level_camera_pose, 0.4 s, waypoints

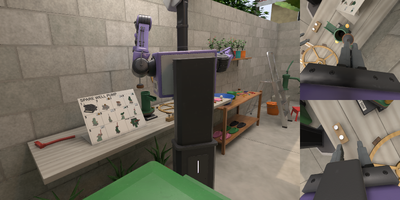R 188 323 1364, -46 87 -19, -38 0 93, 36. L -93 17 1415, -11 97 -24, -92 -1 38, 8. Base. Camera 1282, -1 23 97, 100 5 0
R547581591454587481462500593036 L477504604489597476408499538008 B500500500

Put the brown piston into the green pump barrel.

L485509599481596482432500574000
